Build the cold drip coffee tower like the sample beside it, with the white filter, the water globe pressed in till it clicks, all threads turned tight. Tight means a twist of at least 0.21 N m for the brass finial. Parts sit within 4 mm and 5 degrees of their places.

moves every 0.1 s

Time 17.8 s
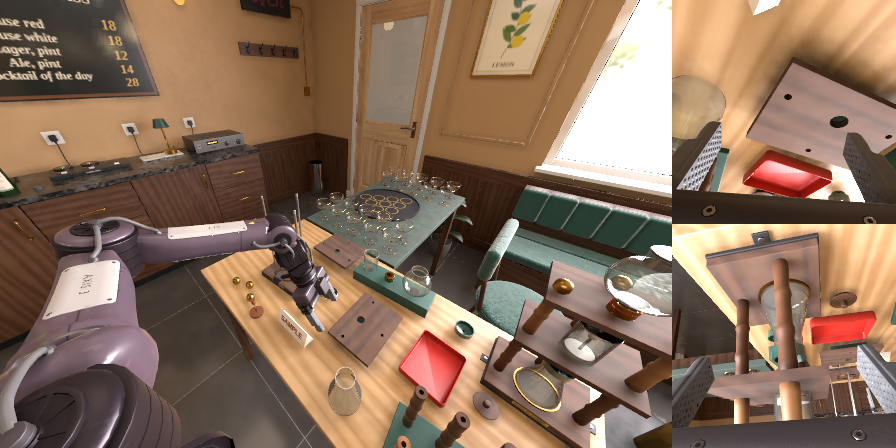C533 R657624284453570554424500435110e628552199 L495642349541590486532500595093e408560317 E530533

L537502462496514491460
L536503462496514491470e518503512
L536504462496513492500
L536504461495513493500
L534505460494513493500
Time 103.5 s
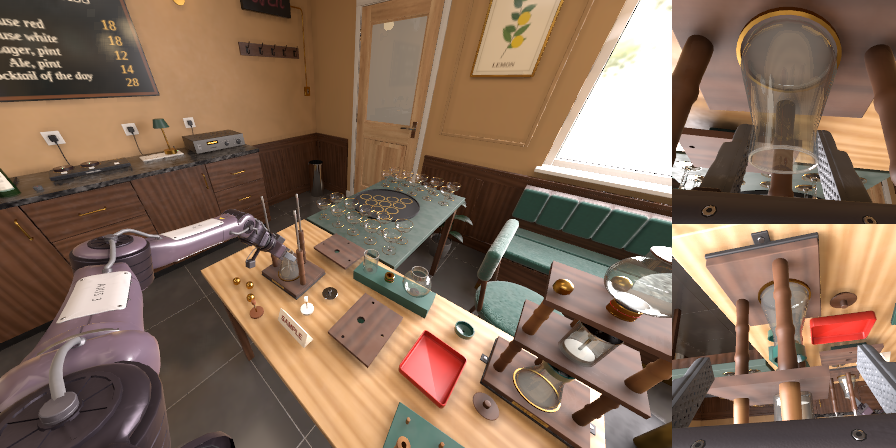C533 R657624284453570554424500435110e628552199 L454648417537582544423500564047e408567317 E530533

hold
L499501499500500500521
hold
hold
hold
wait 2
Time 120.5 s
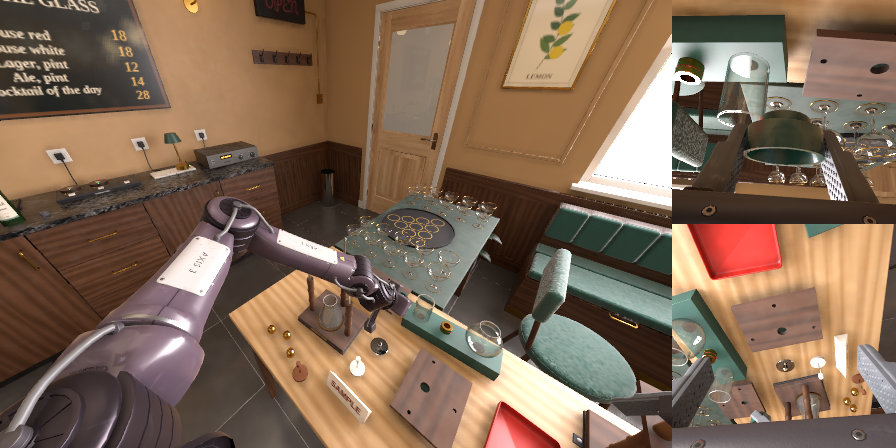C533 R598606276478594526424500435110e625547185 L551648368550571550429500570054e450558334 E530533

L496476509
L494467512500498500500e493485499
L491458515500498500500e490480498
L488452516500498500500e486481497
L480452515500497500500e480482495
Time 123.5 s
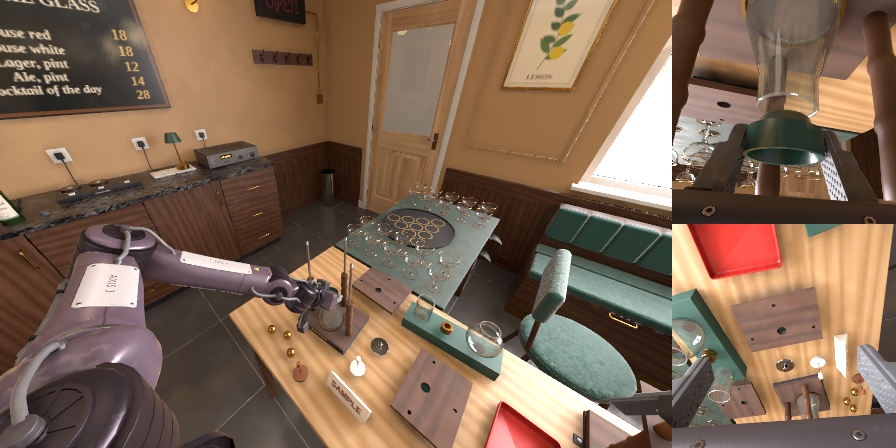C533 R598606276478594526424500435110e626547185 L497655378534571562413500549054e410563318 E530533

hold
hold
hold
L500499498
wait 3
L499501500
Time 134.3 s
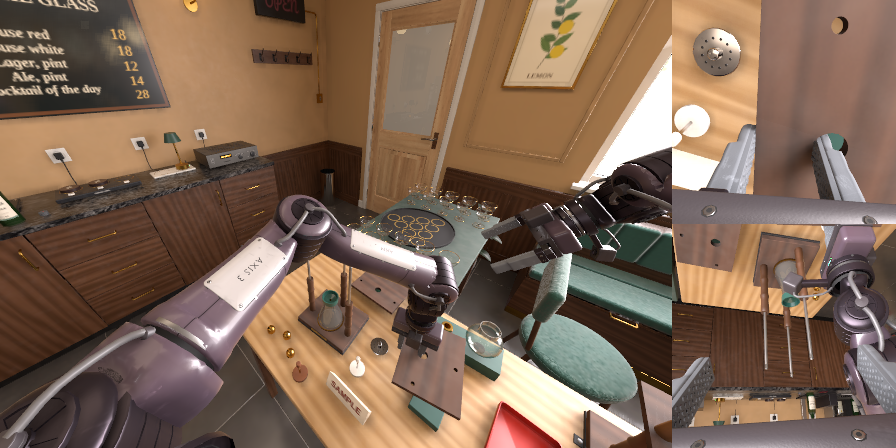C533 R585582348433571524467500406110e603532252 L550656334501600501590500457041e483553328 E530533

L483452518500483500500
L483452519500482500500
L482452519499482500500e483475500
L481453519500482500500e484470497
L481453519500481500500e485468494
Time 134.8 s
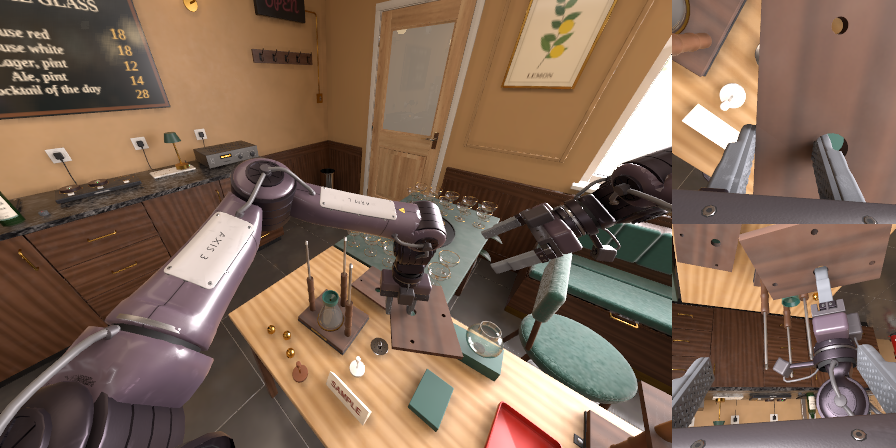C533 R585582348433571524467500406110e603532252 L540629345500600500599500490041e470538329 E530533

L480454520500481500500e488467491
L480454520500481500500e489469489
L478455519500480500500e489472488
L475457519500480500500e488476489
L471461519500480500500e486479489
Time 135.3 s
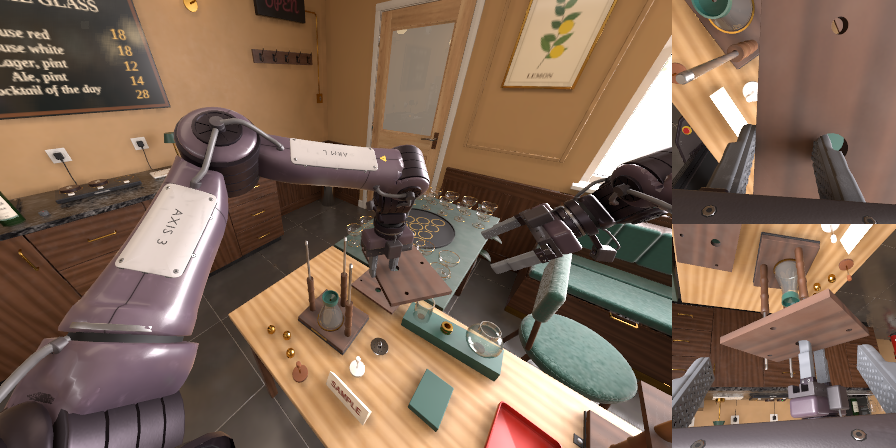C533 R585582348433571524467500406110e603532252 L528605356500600500596500528041e461521323 E530533

L466467518500479500500e483483490
L459476516500478500500e477486491
L453484515501478500500e472492494
L452491512501479500500e470500497
L454497510500480500500e472504499
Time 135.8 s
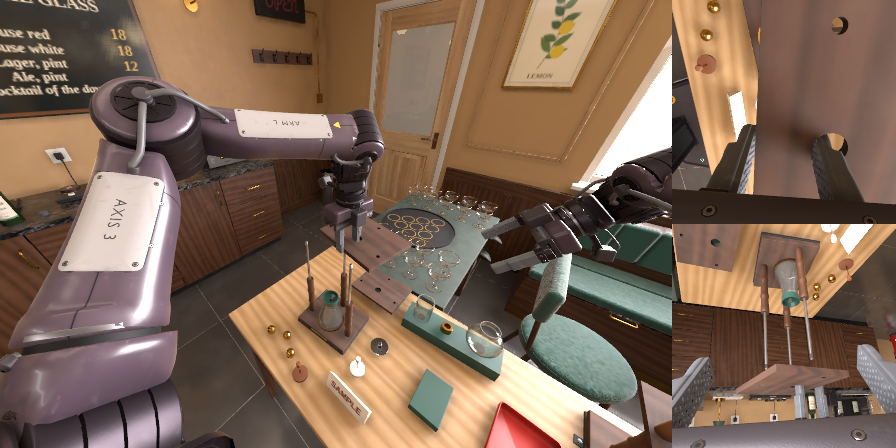C533 R585582348433571524467500406110e603532252 L508593364500600500579500562041e445515318 E530533

L461502508500484500500
L470507506500488500500
L480513503500491500500
L489517500501495500500
L496515499501498500500
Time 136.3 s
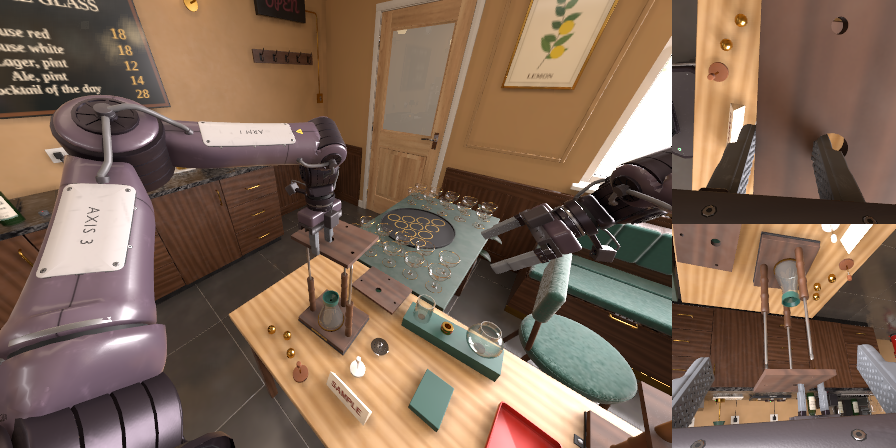C533 R585582348434571524467500406110e604532252 L491599368500600500560500580041e434519318 E530533

L499510499
L500504498
hold
hold
hold
L501499498
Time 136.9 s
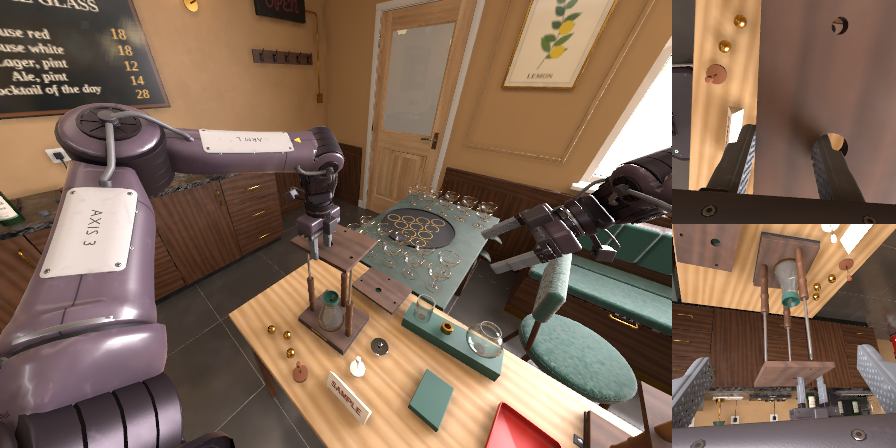C533 R585582348434571524467500406110e603532252 L490602368500600500560500580041e434521319 E530533

L501500498
L502502497
L502503497
L501503498501501499500
L500504498
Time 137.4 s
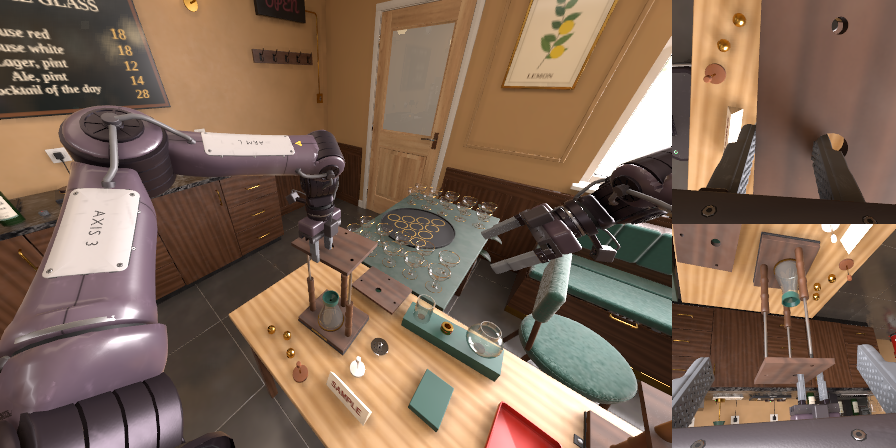C533 R585582348434571524467500406110e603532252 L491604368500600500560500580041e433522320 E530533

L500505498
L501504498500500500500
L504501499
hold
L504498499
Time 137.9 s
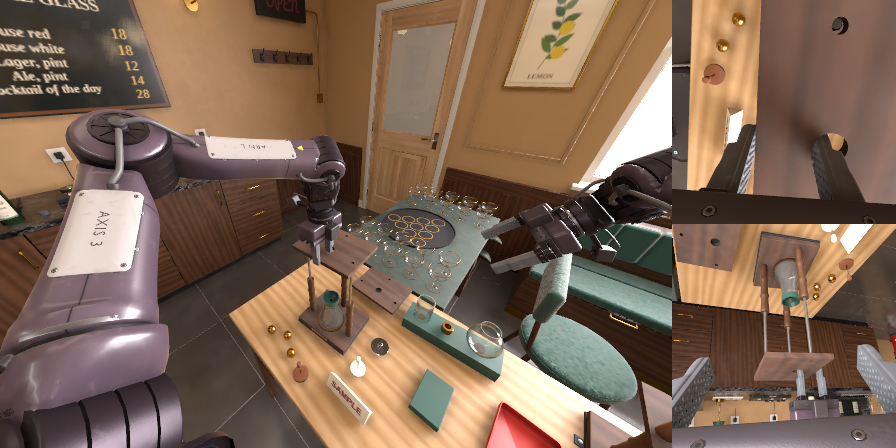C533 R585582348434571524467500406110e604532252 L491606368500600500560500580041e435522320 E530533

hold
hold
L501500499
L499501498
L499502498
L499502498
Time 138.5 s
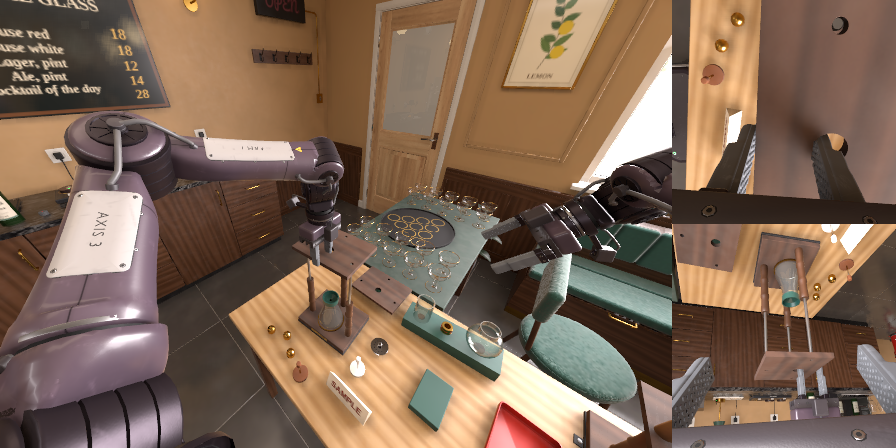C533 R585582348434571524467500406110e603532252 L491607368500600500560500580041e433523320 E530533

L499502498
L499502498
hold
L500502498
hold
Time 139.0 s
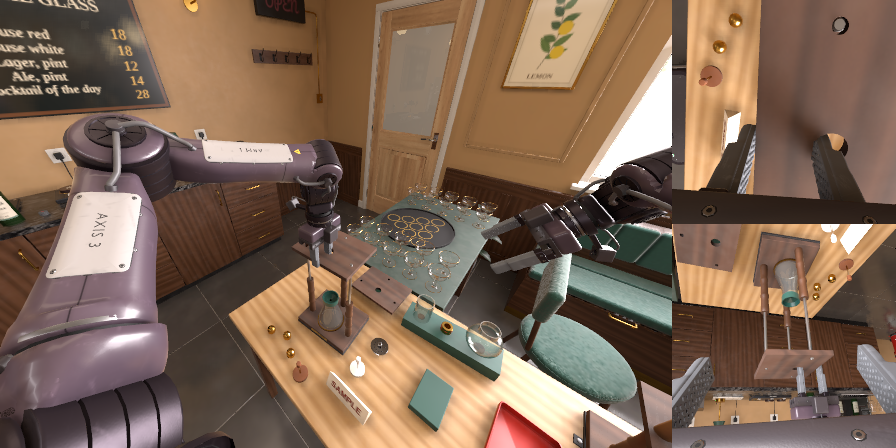C533 R585582348434571524467500406110e603532253 L490608368501600501560499580041e433524321 E530533

hold
hold
hold
hold
hold
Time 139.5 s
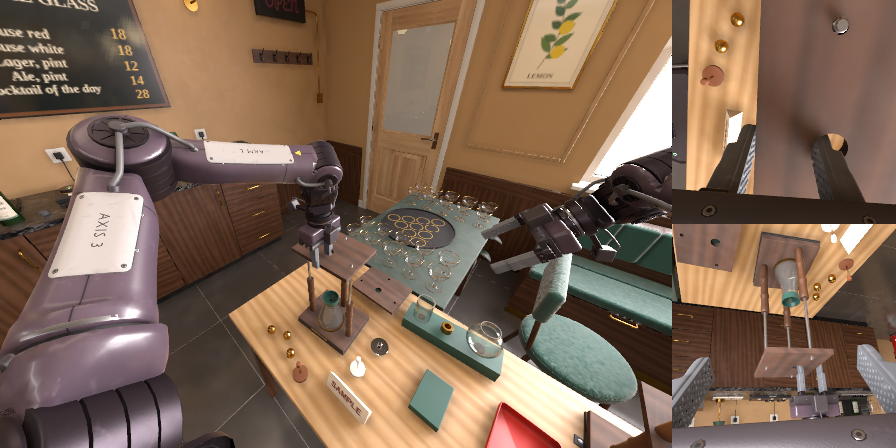C533 R585582348434571524467500406110e603532252 L490609367500600500560500580041e433524321 E530533

L501498498
L502498498
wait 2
R500500497
hold
L501500498
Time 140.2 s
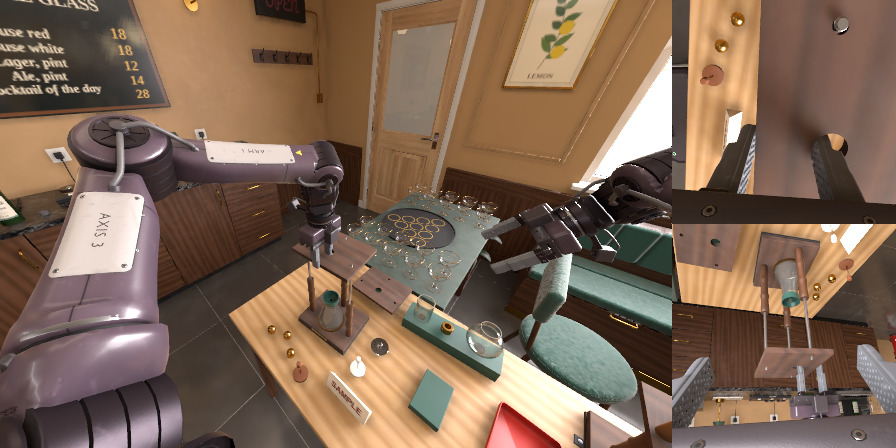C533 R585582348434571524467500406110e604532252 L491609367500600500560500580041e433524321 E530533

L501505498
L501514498e506503504
L501523497e506508506
L501530497e504519510
L501534497e503525512
